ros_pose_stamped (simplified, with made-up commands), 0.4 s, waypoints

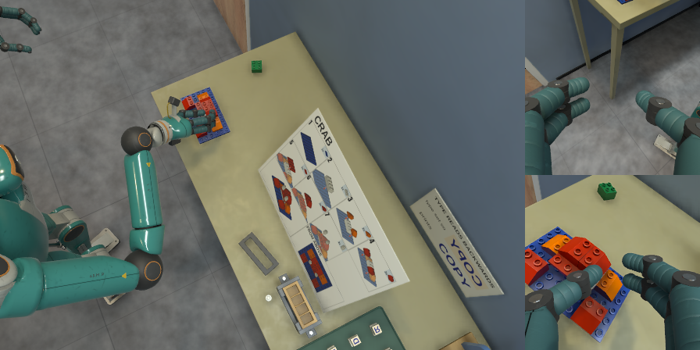R 609 -122 79, 83 1 -56, 26 -89 36, 19, tips 0 -19 145, 12 18 146, -12 18 146. L 390 345 153, 45 -62 -64, -81 -58 -1, 45, tips 0 32 145, 12 -31 146, -12 -31 147. Base. Camera 368 -608 1130, 22 23 -95, 73 -68 0
right_pose: {position: {x: 0.6089, y: -0.1224, z: 0.0792}, orientation: {x: 0.859, y: 0.207, z: 0.458, w: 0.102}}
right_gripper: {position: 0.0192}
right_thumb: {thumb_x: 0.0000, thumb_y: -0.0187, thumb_z: 0.1452}
right_index: {index_x: 0.0115, index_y: 0.0176, index_z: 0.1460}
right_middle: {middle_x: -0.0115, middle_y: 0.0176, middle_z: 0.1464}
left_pose: {position: {x: 0.3901, y: 0.3449, z: 0.1531}, orientation: {x: 0.805, y: -0.414, z: 0.380, w: 0.191}}
left_gripper: {position: 0.0454}
left_thumb: {thumb_x: 0.0000, thumb_y: 0.0320, thumb_z: 0.1453}
left_index: {index_x: 0.0115, index_y: -0.0305, index_z: 0.1465}
left_middle: {middle_x: -0.0115, middle_y: -0.0305, middle_z: 0.1468}
base: {forward: 0.0000, left: 0.0000, turn_left: 0.000}

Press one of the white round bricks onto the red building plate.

right_pose: {position: {x: 0.6085, y: -0.1213, z: 0.0695}, orientation: {x: 0.859, y: 0.207, z: 0.458, w: 0.101}}
right_gripper: {position: 0.0199}
right_thumb: {thumb_x: 0.0000, thumb_y: -0.0186, thumb_z: 0.1452}
right_index: {index_x: 0.0115, index_y: 0.0170, index_z: 0.1460}
right_middle: {middle_x: -0.0115, middle_y: 0.0174, middle_z: 0.1464}
left_gripper: {position: 0.0452}
left_thumb: {thumb_x: 0.0000, thumb_y: 0.0321, thumb_z: 0.1452}
left_index: {index_x: 0.0115, index_y: -0.0306, index_z: 0.1464}
left_middle: {middle_x: -0.0115, middle_y: -0.0302, middle_z: 0.1467}
base: {forward: 0.0001, left: -0.0001, turn_left: 0.000}
